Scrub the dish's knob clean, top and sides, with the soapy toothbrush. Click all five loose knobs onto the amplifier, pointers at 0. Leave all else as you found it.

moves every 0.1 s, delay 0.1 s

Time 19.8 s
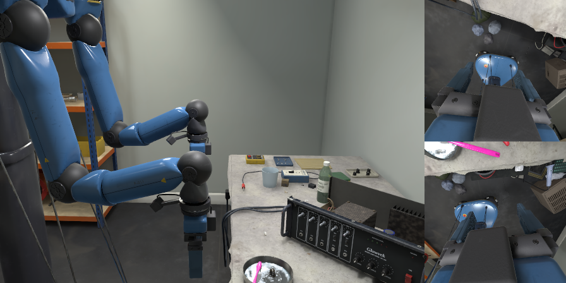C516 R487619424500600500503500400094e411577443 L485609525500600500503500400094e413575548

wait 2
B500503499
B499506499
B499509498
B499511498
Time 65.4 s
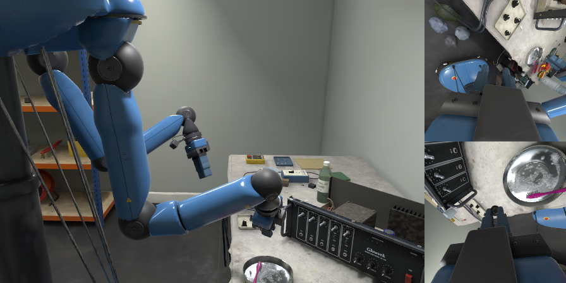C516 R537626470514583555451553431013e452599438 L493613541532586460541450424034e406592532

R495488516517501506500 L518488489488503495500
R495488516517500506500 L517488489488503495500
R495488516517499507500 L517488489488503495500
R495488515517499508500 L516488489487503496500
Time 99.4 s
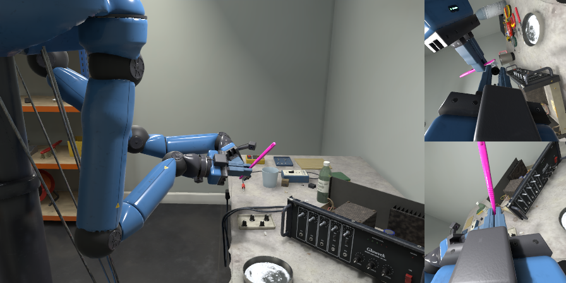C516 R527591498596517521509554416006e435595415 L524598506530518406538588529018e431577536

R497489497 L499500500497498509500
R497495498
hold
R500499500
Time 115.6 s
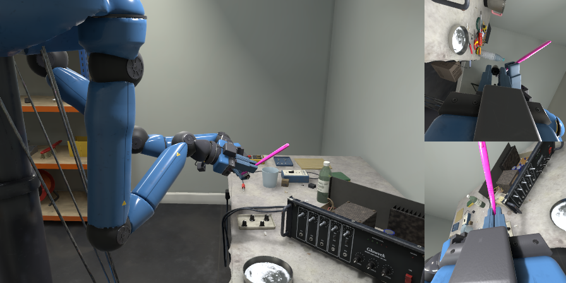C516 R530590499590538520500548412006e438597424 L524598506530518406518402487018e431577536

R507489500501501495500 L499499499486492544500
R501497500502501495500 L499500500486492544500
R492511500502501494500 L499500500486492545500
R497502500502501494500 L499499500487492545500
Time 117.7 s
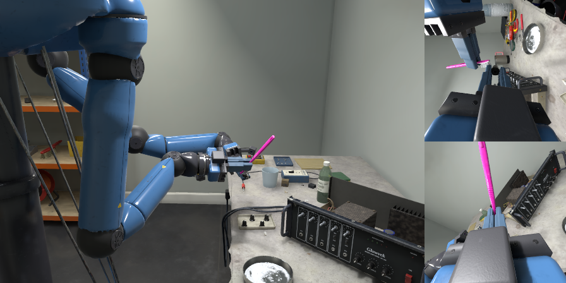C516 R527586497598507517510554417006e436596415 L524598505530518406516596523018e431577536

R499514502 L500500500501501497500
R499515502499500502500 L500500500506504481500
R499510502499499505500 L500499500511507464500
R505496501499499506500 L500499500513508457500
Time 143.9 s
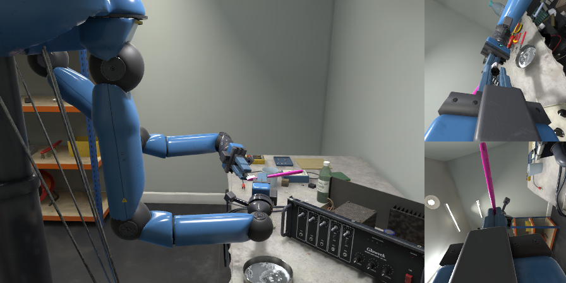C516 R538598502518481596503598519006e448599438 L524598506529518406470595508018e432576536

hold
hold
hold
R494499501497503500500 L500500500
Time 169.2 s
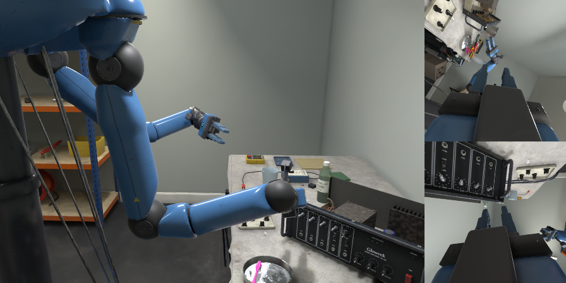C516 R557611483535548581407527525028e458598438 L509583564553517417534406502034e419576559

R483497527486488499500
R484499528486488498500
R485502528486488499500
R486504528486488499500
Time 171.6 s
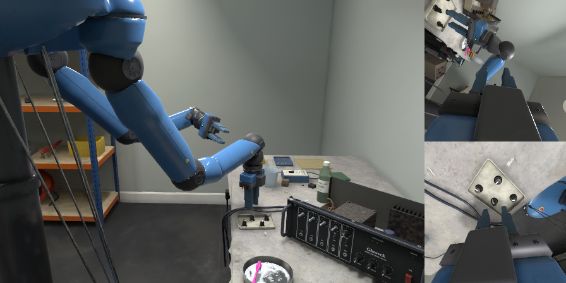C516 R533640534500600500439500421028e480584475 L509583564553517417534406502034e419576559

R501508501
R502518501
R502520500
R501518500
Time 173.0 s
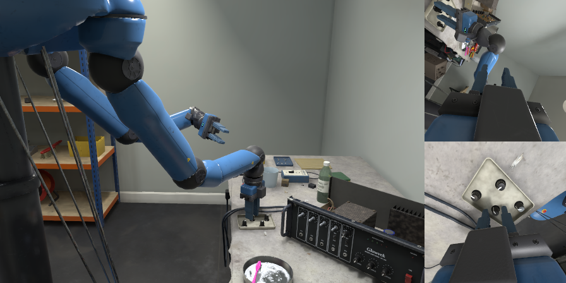C516 R534651535500600500439500421028e481583476 L509583564553517417534406502034e419576559

hold
hold
hold
R499498500
R499487500
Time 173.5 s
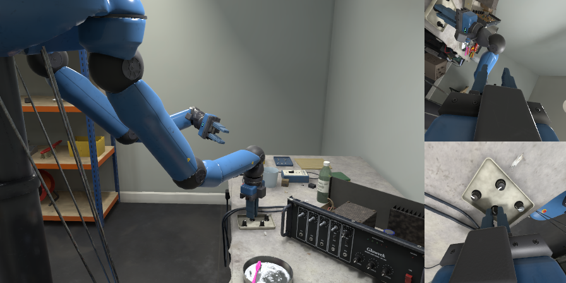C516 R534651535500600500439500421013e481583476 L509583564553517417534406502034e419576559

R500476499501501500500
R499469494503505502500
R497468488506509505500
R497476485508511507500
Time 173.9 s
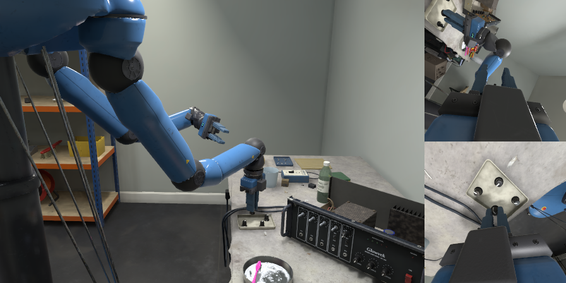C516 R534642534499600502436501423013e480585474 L509583564553517417534406502034e419576559

R497484484509513507500
R497489484509514507500
R497490485509514507500
R498490484510513508500
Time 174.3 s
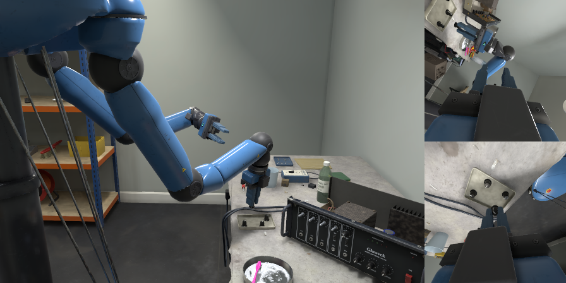C516 R533633527491598516422503437013e478589466 L509583564553517417534406502034e419576559

R498491482510513508500
R498492481509514507500
R499492480509514507500
R501492479510514507500
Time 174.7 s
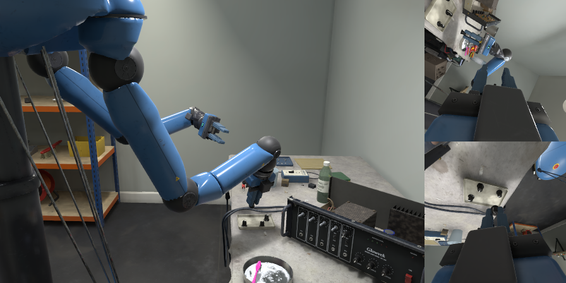C516 R532629519485593533411501455013e475592457 L509583564553517417534406502034e419576559

R502492479510514507500
R502493478509513507500
R503494477509513507500
R504494477510514507500
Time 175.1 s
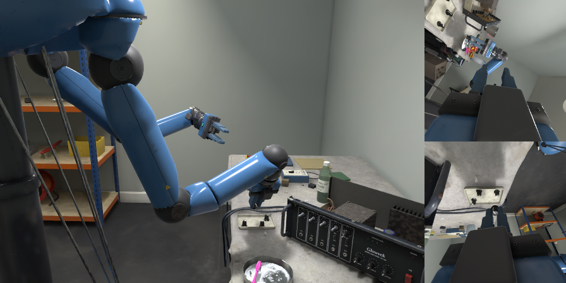C516 R532626511484586548404497473013e471595449 L509583564553517417534406502034e419576559

R505494477510514507500
R506495476509513507500
R507496476509513507500
R509497476509514507500
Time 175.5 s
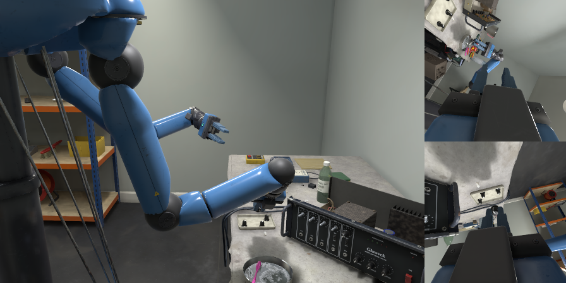C516 R535624501486576563401489492013e467596443 L509583564553517417534406502034e419576559

R510497476510514507500
R511497477510513507500
R512498477509514507500
R513500477509514507500
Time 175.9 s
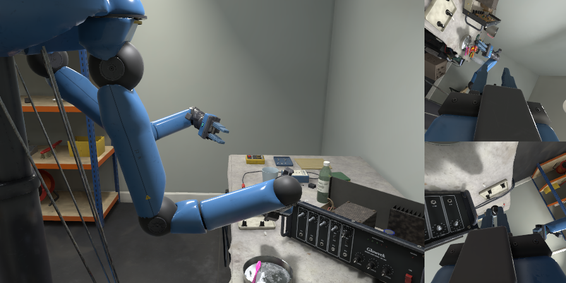C516 R540622489494563577404476513013e464597439 L509583564553517417534406502034e419576559

R514500477509514507500
R516500478509514507500
R516500479509513507500
R517500480510513506500
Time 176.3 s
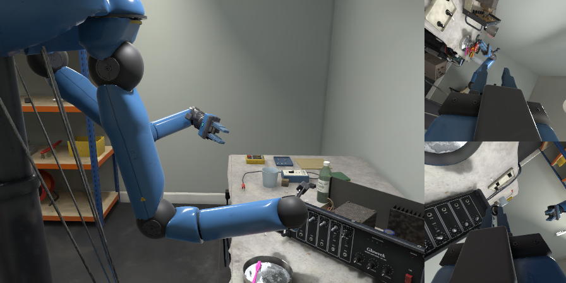C516 R546622479505552585412462528013e464597436 L509583564553517417534406502034e419576559

R517501481510514506500
R518501482509514507500
R518501483509514507500
R518502484509514507500
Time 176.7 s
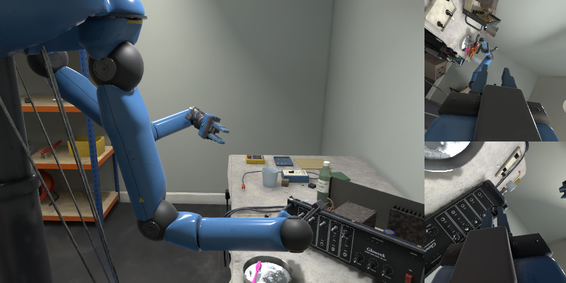C516 R553622471517541590422450538013e465597434 L509583564553517417534406502034e419576559

R518502486509514507500
R518502487510514507500
R518502488510514507500
R519502489509514507500
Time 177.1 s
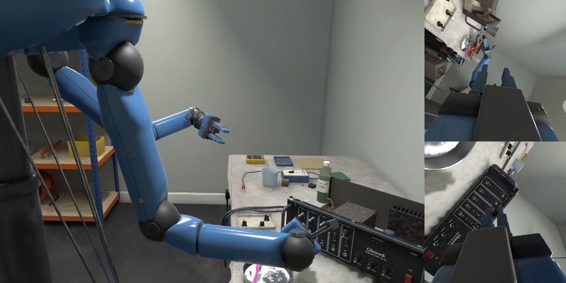C516 R562623464534530589439434545013e466597432 L509583564553517417534406502034e419576559

R521502490509513507500
R521502494508511505500
R519502499505509504500
R516500504503505502500
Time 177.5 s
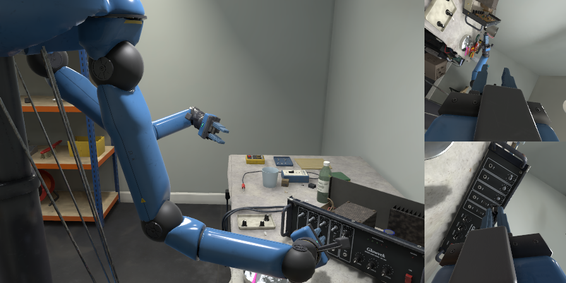C516 R570624460547523585454424545013e468596432 L509583564553517417534406502034e419576559

R511500507
R505500505
hold
R500499500
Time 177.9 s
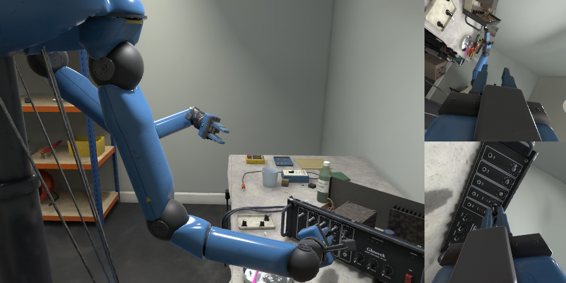C516 R577625462551521583459421545013e470596432 L509583564553517417534406502034e419576559

hold
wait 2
R506501505
R512502511500501500500
R512501511
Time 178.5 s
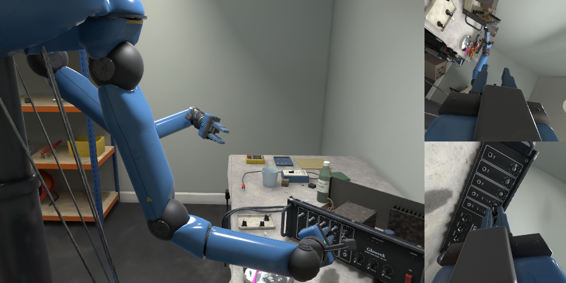C516 R578625463551521583459421545013e472595432 L509583564553517417534406502034e419576559

R509500508
R506499504
R503500503
R500501502
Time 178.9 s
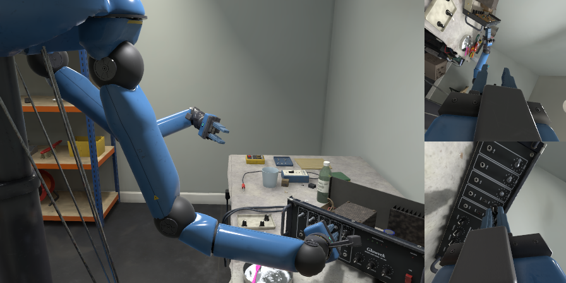C516 R582625467552521583459421545013e475594432 L509583564553517417534406502034e419576559

R499501502
R499502503
R498502503500501500500
R497502503503505497500
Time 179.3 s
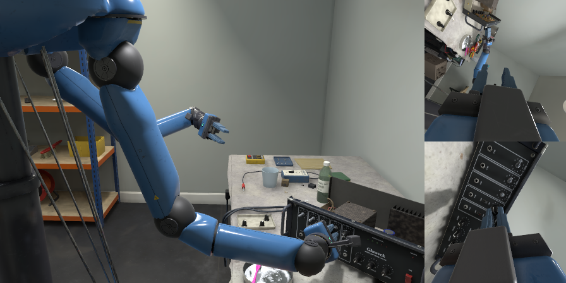C516 R582625467552521583459421546013e475594433 L509583564553517417534406502034e419576559

R497502503506510494500
R497502503507513492500
R498501502507513492500
R499500502505510494500
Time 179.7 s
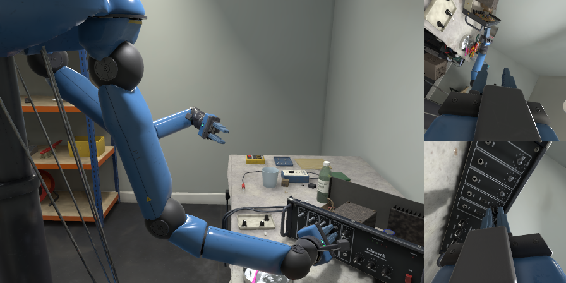C516 R582626468566509575460421546013e468596435 L509583564553517417534406502034e419576559

R500500501504507496500
R500500501502504497500
R499500500501501499500
hold
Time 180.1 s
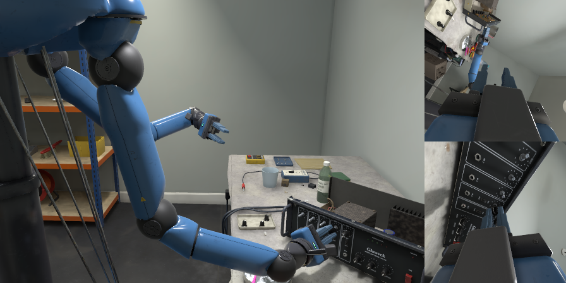C516 R582626468574501567460421545013e464597436 L509583564553517417534406502034e419576559

hold
R503499503
R506499506
R507500507
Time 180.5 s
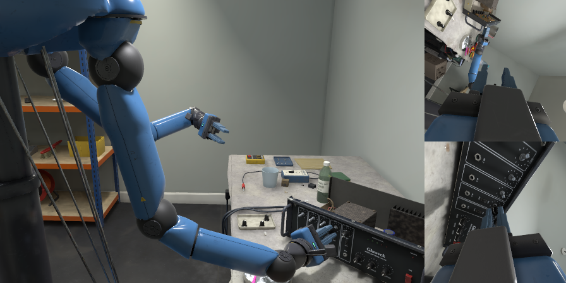C516 R582626469575500566460420545013e464597436 L509583564553517417534406502034e419576559

R507500507
R507500507
R509499508
R509499508
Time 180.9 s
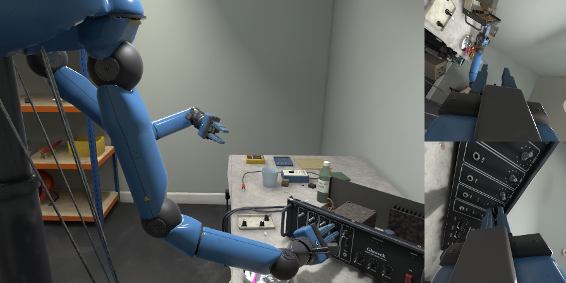C516 R584626470575500567460420545013e467597436 L509583563552517417534406502034e419576559

hold
R505500504
R502500501
R499500499
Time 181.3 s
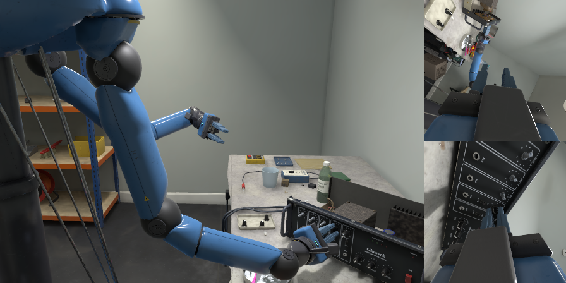C516 R584626470575500567460420545013e467597436 L509583563552517417534406502034e419576559

R497500498
R496500499
hold
hold
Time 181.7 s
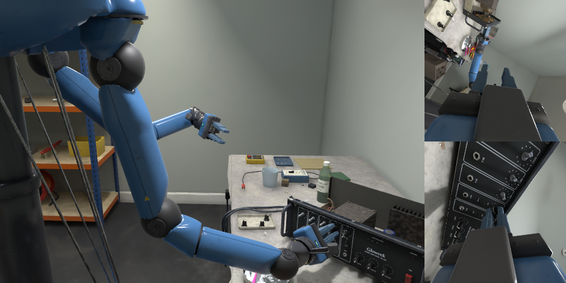C516 R584626470575500567460421545013e466597437 L509583564553517417534406502034e419576559

hold
R497500499500500500510
R496500498500500500508
R496500498
hold
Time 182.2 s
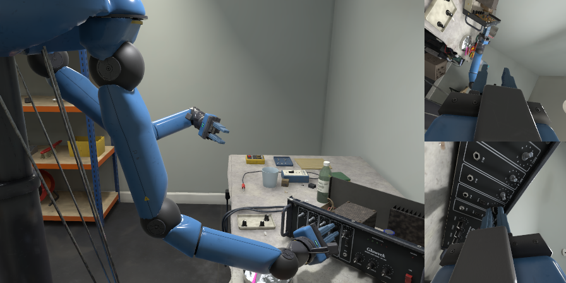C516 R584626470575500566460421546013e466597436 L509583564553517417534406502034e419576559

R497498497
R493499493500502499500
R487500489498503498507
R482498491493501495500
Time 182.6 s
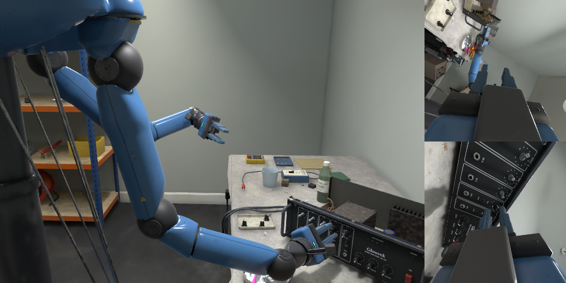C516 R582626468576500565460421546021e463597436 L509583564553517417534406502034e419576559

R480496496488498492500
R482496500486497490500
R485497503485496490500
R487498504485495490500
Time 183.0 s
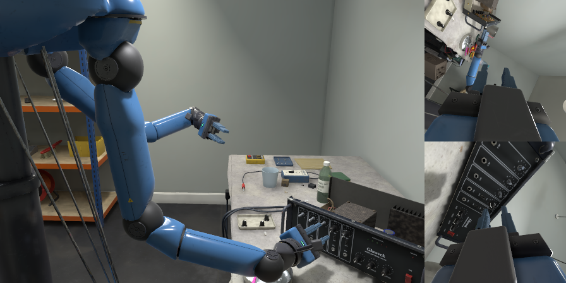C516 R574625466575502566451434557028e455599437 L509583564553517417534406502034e419576559

R488497504485495490500
R488498505485495490500
R489498505486494490500
R489497506486494490500
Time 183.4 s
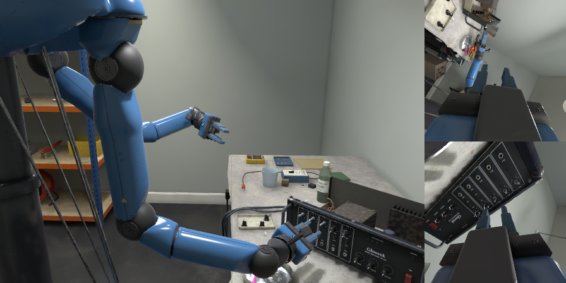C516 R568624468570506571438457566028e450599437 L509583564553517417534406502034e419576559

R489497506485494490500
R488498507486494490500
R489498507486494490500
R489497507486493490500
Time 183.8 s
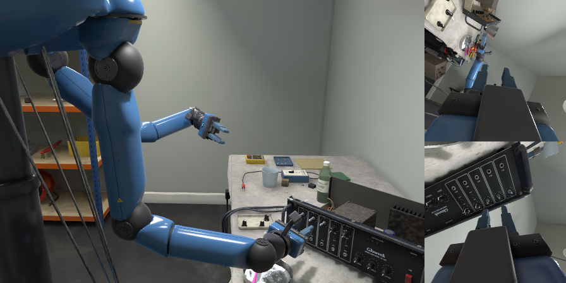C516 R564623470566511575428480566028e448599438 L509583564553517417534406502034e419576559

R488497507486493490500
R488498508487493490500
R488498508487493490500
R489498508487492490500
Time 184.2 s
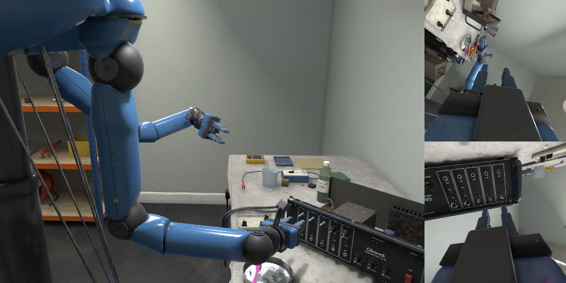C516 R558622474560518578420508559028e445599438 L509583564553517417534406502034e419576559

R488498509487492490500
R489498509487492490500
R489498509487491490500
R489498509487491490500
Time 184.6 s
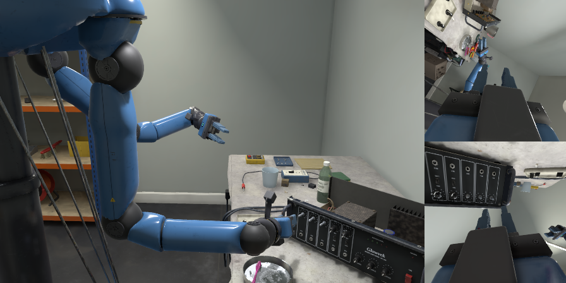C516 R553622478553525581417532545028e442599438 L509583564553517417534406502034e419576559

R489498510488491490500
R489498510488491490500
R489498510488490490500
R489499510488490490500
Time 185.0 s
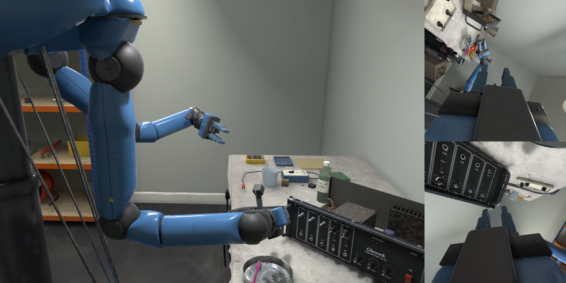C516 R548621482547533582419552525028e441599438 L509583564553517417534406502034e419576559

R490499510488490490500
R491499510489489490500
R491499510489489490500
R491499510489489490500
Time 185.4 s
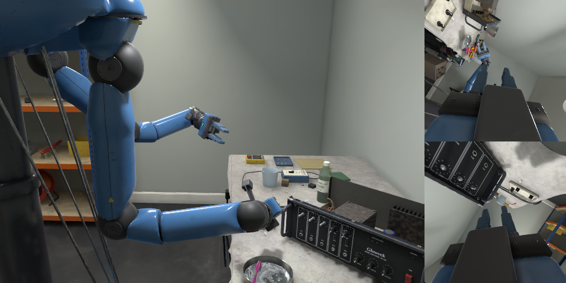C516 R543621486540541582426567502028e440599438 L509583564553517417534406502034e419576559

R490499510489489491500
R491500510489489491500
R492500510490488490500
R492500511490488490500
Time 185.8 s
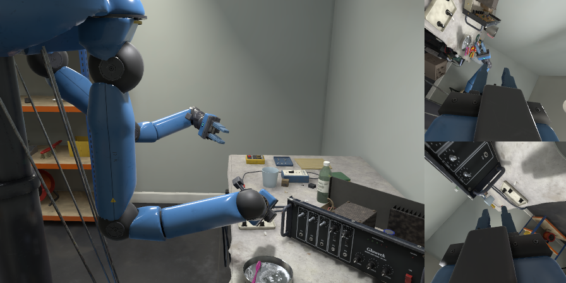C516 R539620491533549581439576478028e441599437 L509583564553517417534406502034e419576559

R492500511490488490500
R492500511490488491500
R493501510490488491500
R493501510491487491500
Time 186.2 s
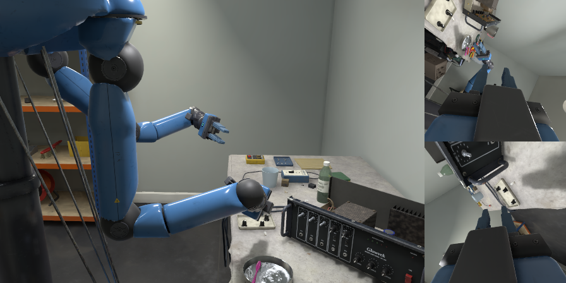C516 R536621495527556578455579459028e442599437 L509583564553517417534406502034e419576559

R494501511491487491500
R494501511491487490500
R494501510491487490500
R494502510490487491500
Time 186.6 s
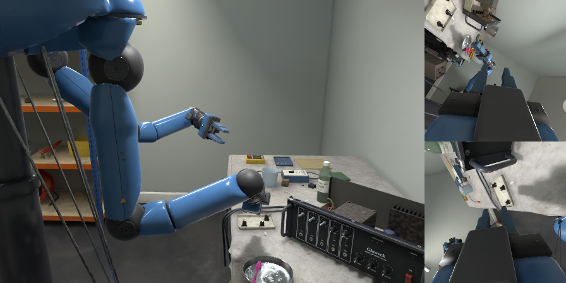C516 R533621500520564574480576439028e445599437 L509583564553517417534406502034e419576559

R495502511491487492500
R495502511491487492500
R495502510491486491500
R496502510491486491500
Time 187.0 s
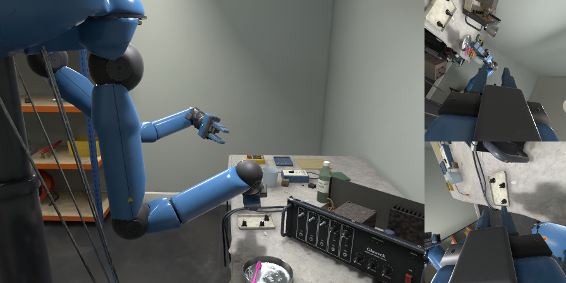C516 R530622505515572568503568427028e449599439 L509583564553517417534406502034e419576559

R496503510491487492500
R496503510491486492500
R497503510491486492500
R497504510491486493500
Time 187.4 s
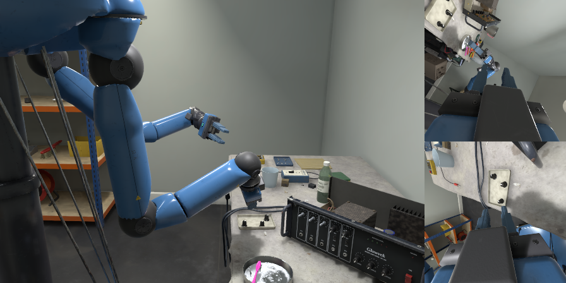C516 R529624510512579560528555422028e452599441 L509583564553517417534406502034e419576559

R498503510491486493500
R498504509490486493500
R498504509490486493500
R498504509491486494500
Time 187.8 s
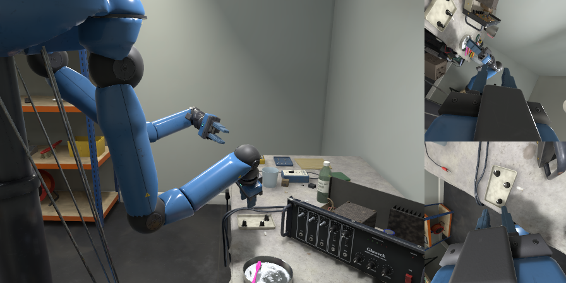C516 R528625514509586550551539423028e457598444 L509583564553517417534406502034e419576559

R499504508491486494500
R499505508490485494500
R499505508489485495500
R498505507489486495500
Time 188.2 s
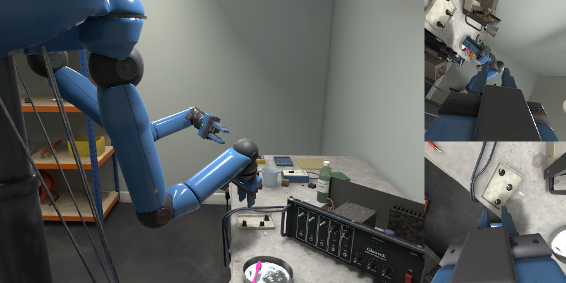C516 R527627517508591541568525431028e461597449 L509583564553517417534406502034e419576559

R499505507490486496500
R499506507489486497500
R499507506488486497500
R499508506488486498500
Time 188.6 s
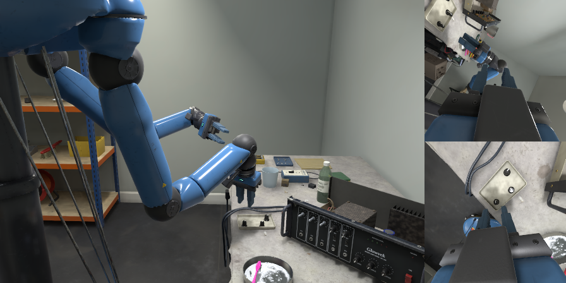C516 R526630521507597525585508447028e465595455 L509583564553517417534406502034e419576559

R499509506488486500500
R499512505489488502500
R499515503490492503500
R499513501492496503500
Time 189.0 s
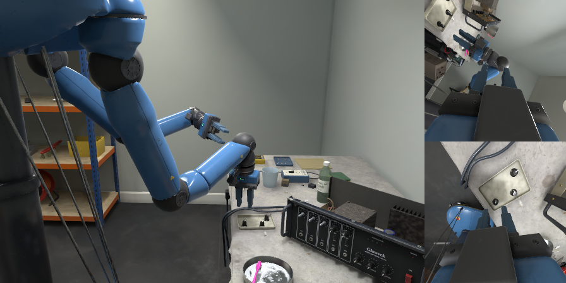C516 R526635524504600508594499465028e470593462 L509583564553517417534406502034e419576559

R499509500495499503500
R499505500
hold
hold
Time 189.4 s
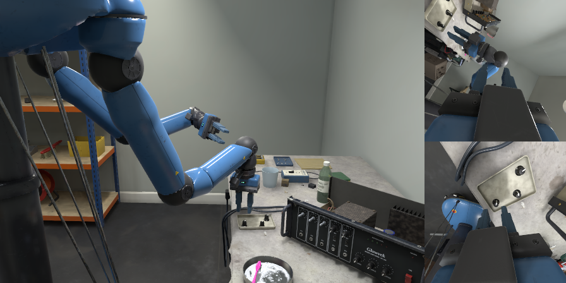C516 R526640524500600500595500469028e472591466 L509583564553517417534406502034e419576559

hold
R500509499
R500518499
R500521499
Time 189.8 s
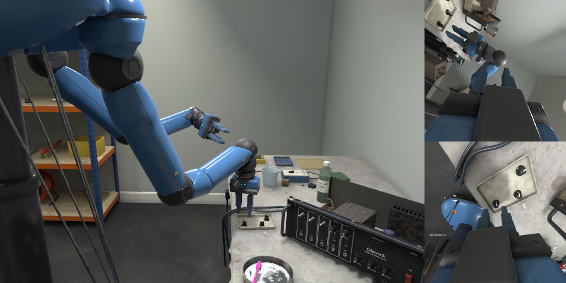C516 R526641524500600500595500469028e472591465 L509583564553517417534406502034e419576559

R500519500
R499515500
R499510500
hold
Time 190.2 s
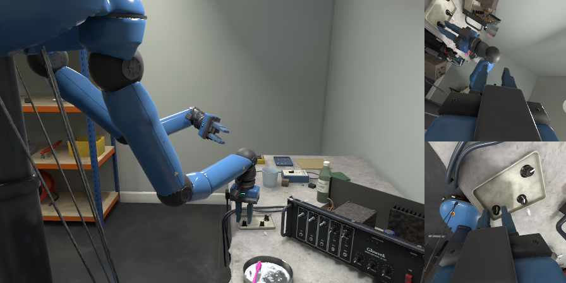C516 R526649524500600500595500469028e472591465 L509583564553517417534406502034e419576559

R500501500
R500500500500500500472
hold
hold
hold
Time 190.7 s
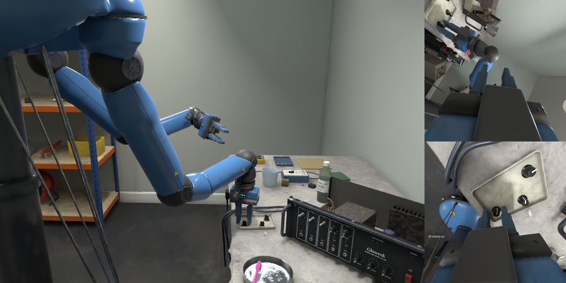C516 R526651524500600500595500469026e471591465 L509583564553517417534406502034e419576559

hold
hold
R500497500
R500487500
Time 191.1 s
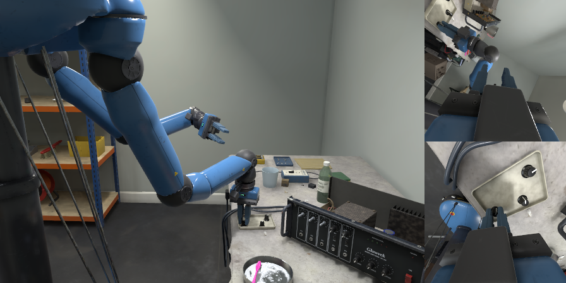C516 R526651524500600500595500469013e471591465 L509583564553517417534406502034e419576559

R500478500502500499500
R501478501506500494500
R502483501511501490500
R503484498512507492500
